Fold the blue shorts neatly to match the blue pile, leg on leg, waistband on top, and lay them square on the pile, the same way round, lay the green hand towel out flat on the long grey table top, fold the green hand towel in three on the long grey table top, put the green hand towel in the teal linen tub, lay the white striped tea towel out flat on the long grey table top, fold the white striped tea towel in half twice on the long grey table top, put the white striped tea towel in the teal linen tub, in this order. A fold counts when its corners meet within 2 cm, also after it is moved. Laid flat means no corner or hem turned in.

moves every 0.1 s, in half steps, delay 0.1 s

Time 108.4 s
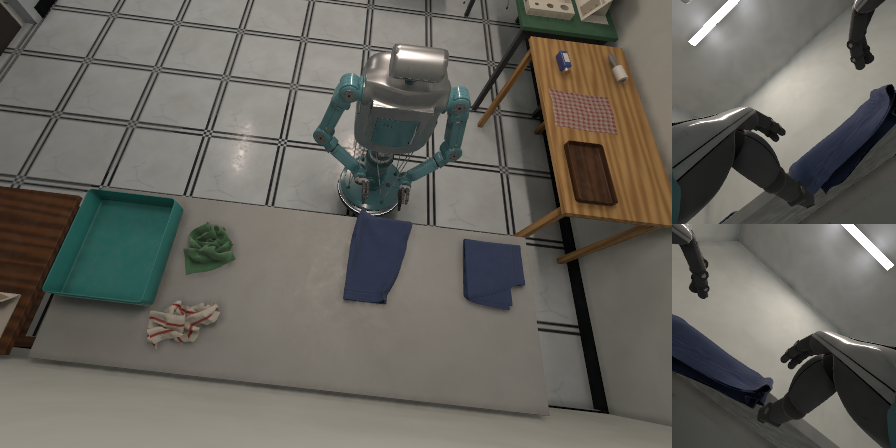C567 R559853434498516401500401484073t515503625i521591626m504591625e506832516 L606855428481512402502599511090t515506624i521400626m504401626e671833497

R497502492 L488506483494506501500
R497502490498496500500 L488508475494506501500t500503499i500497499m500496500
R497502488498496498500 L487506469
R496502482 L489504465498502500500
R498500476 L490502461
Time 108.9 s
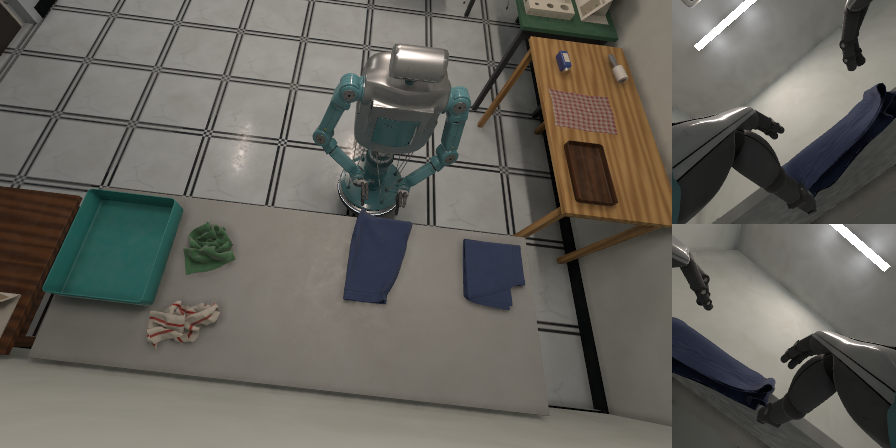C567 R558853432502513401501401487075t515502625i521591626m504591625e505831514 L603857423477506403502600506096t515511623i521395625m504395625e665833492

R499500468 L494500460
R499500466 L496500460
R497500464 L496500458
R497500462 L494500458
R498500460 L494500458
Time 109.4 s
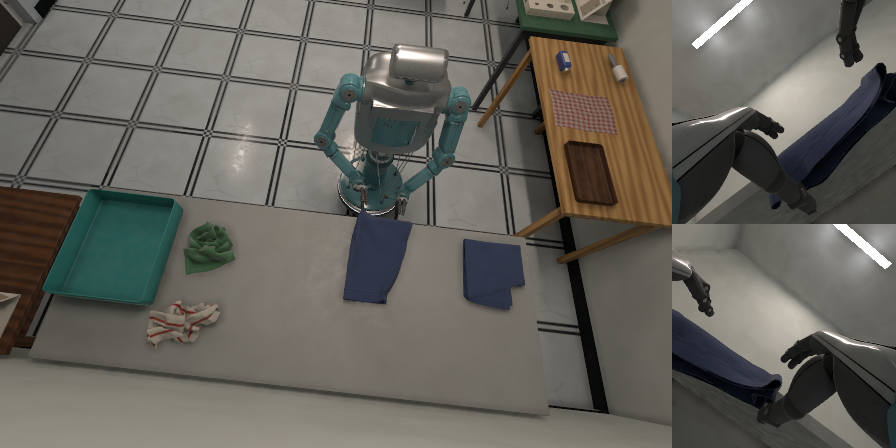C567 R557853424503513401500401487075t515502625i521591626m504591625e507831509 L600857411477506403502600505096t515511623i521395624m504394626e659832486

R499500462 L497500462i500501500m500501500
R497500470t501503500m500499500 L497498468
R498498478t501501500 L498496478t501498501i500502501m500503500
R501498488t500503500i500499500 L497494488
R500498496t500509500i500495500m500496500 L500492498t500496501i500504501
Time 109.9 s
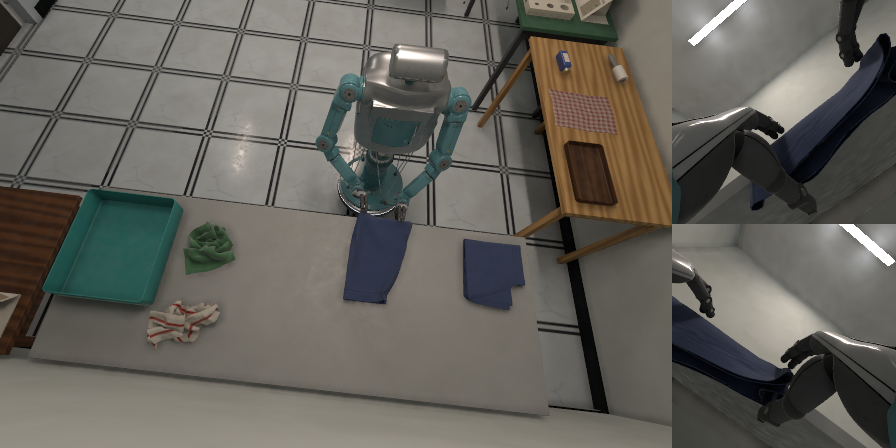C567 R557853415503513401500401487073t515503625i521591626m504591625e510831504 L599857402477506403502600505096t515511623i521396625m504395626e654831481

R500496500t500501500i500498500m500499500 L500492502t500498501i500504501
Rt500505500i500498500m500497500 L500492502t500490502i500509501m500504500
R500496500t500498500m500499500 L500492502t500496500i500502500
Rt500500499m500498500 L502492502t500497500i500502500m500504500
R500496500t500501500i500501500 L500492502t500499499i500500499m500505500
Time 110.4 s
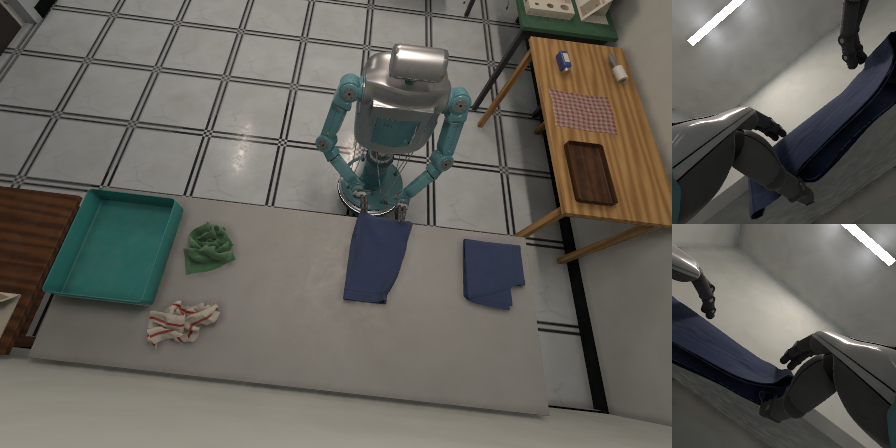C567 R557853414503513401500401487065t515508625i521588626m504588625e509831504 L599854402477506403502600506086t515503625i521404626m504399625e656831481

Rt500507500i500497500m500497500 L500492502t500495501i500503500m500502500
R500498500t500501500 L500492502t500484501i500510501m500505500
R500498500t500501500m500497500 L500492502t500497500i500502500
R500496500t500499500i500497500 L500494502i500502499m500505500
R500496500t500509499i500497499m500497499 L500494502t500502499i500499499m500502500
